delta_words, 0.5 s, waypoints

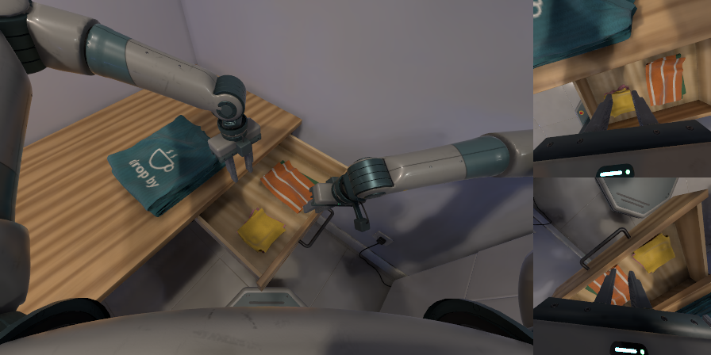R 143 595 294, -25 95 20, -97 -23 -10, 28. L -76 519 379, 1 100 0, 76 -1 65, 45. Base. Head 0 55. Camera 1424, 0 82 57, 100 0 0

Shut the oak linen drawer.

R right 28 down 3 near 19 tipnear 3 cw 17 tipleft 6 L left 30 up 37 near 31 cw 7 tipleft 1 open 12 B500500500 E501499
